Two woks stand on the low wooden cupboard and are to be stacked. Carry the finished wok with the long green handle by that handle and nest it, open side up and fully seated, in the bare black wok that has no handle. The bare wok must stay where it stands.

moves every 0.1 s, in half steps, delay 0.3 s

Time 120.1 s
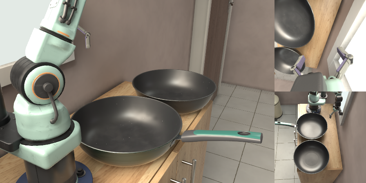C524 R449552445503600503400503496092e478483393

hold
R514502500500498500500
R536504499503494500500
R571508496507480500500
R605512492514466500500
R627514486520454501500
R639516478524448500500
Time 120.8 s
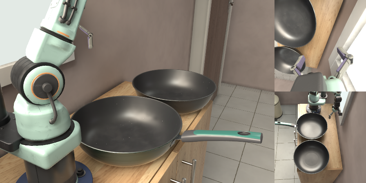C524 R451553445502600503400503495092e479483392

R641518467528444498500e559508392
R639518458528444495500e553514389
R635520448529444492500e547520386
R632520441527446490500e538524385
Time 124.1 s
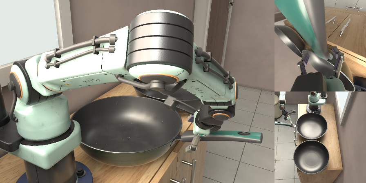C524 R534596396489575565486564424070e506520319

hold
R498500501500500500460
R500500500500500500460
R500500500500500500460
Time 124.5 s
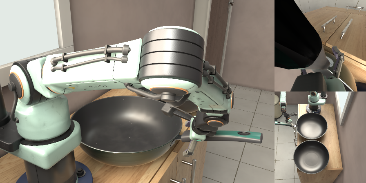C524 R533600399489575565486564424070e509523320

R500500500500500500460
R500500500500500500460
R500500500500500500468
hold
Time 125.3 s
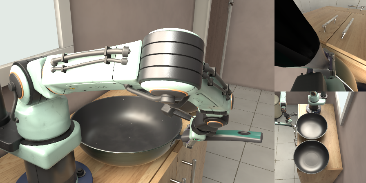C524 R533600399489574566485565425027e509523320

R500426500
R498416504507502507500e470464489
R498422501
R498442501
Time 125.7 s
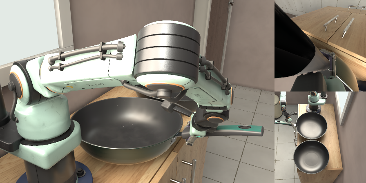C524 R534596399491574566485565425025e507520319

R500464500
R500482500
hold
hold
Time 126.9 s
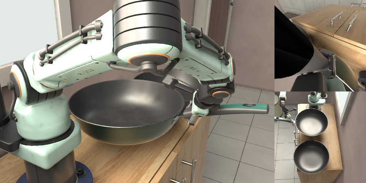C524 R533583399490572569483567427024e502513318

R502486503
R505474507503502508500
R506464513
R512450521504506509500
R519440531506508508500
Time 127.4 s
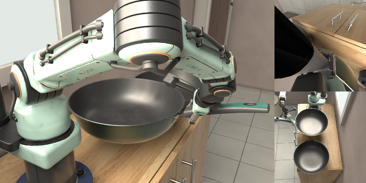C524 R534582400489572569483567427024e502513318

R530434545506512508500
R540434560506514508500
R551446579506518508500e538500547
R560460595509522509500e552514559
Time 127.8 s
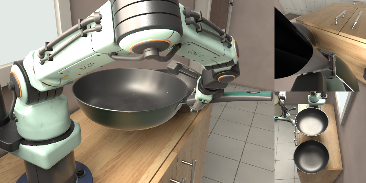C524 R536574403491571570479567429024e502511320

R568478606509524509500e560524570
R570488612509524509500e562530581
R569496615506524508500e562532591
R570500617506522508500e556534600
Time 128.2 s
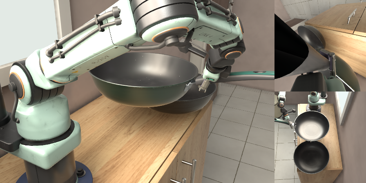C524 R543567414496570571472568432024e506509327

R568508616505520507500e551538606
R567518615506520505500e546544610
R562536608506518505500e539554607
R555552598506516505500e532562600
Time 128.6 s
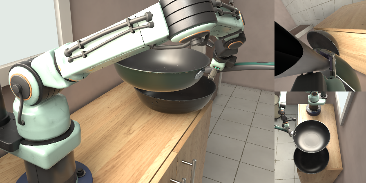C524 R556566435506569572461568438024e516513342

R542564573505512507500e525562580
R529566551e518558556
R517556527e514548530
R508540514505500504500e509536513
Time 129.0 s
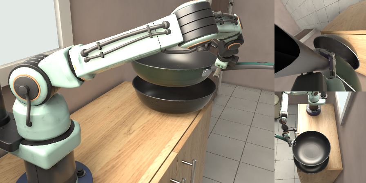C524 R565572452513569572455569443023e522520360

Re506522501
R500508500
hold
hold
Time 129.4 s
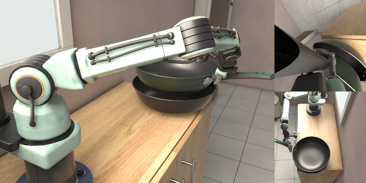C524 R568581457515569571454568443023e525527368

hold
R500496500506500505500
R497500500
R496508498508500504500
R495522496507500503500
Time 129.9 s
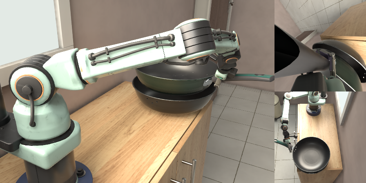C524 R568582457515569571454568443023e525528368

R495538496506500501500
R495550496
R496552498
R497546500
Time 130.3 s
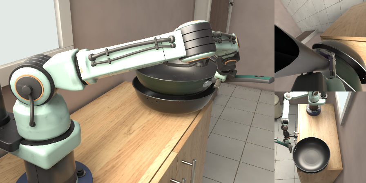C524 R568584457516568572455570444023e525529367

R497538500506500505500
R500528500505500504500
R500518500502500503500
R500510500
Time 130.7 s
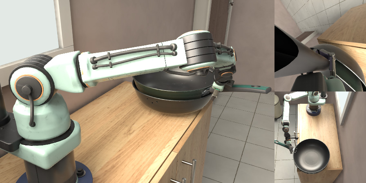C524 R568592457517568572456570444023e526533368

R499502498502500503500
R499500498
hold
hold
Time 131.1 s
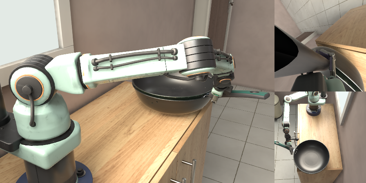C524 R568596457518568571456570444023e526536368

R500502500499500498538
hold
hold
hold
hold
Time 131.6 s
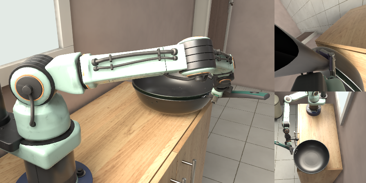C524 R568596457518568571456570444023e526535368

hold
R498496494e500502490
R497484485
R492464471
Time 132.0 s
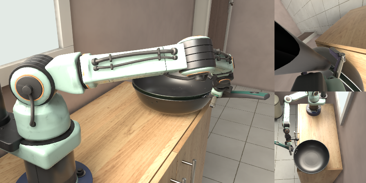C524 R568596457518568571457570443068e526535368

R487438458
R486416449
R485402447
R487394450
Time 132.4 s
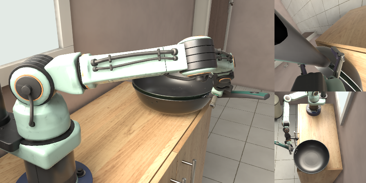C524 R567594455518568571457570443069e526534366

R488390459
R491400470e472442468
R493420480
R496444488
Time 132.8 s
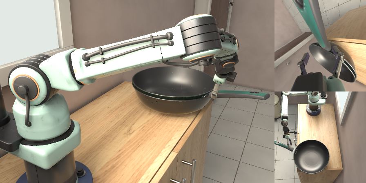C524 R565582448518568571457570444069e523523357

hold
hold
hold
hold
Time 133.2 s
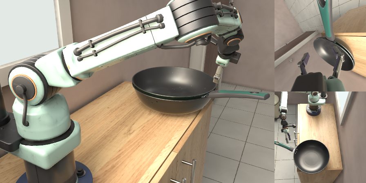C524 R564566443518568571457570443069e520515352

hold
hold
hold
hold
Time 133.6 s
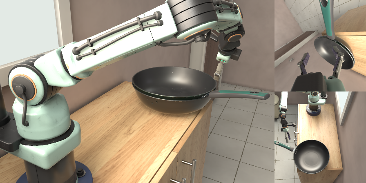C524 R564564442518568571457570443069e519514352

hold
hold
hold
hold
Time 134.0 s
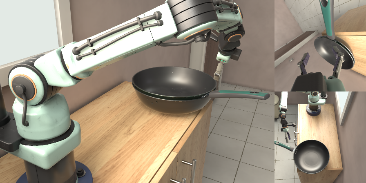C524 R564564442518568571457570443069e519514352

hold
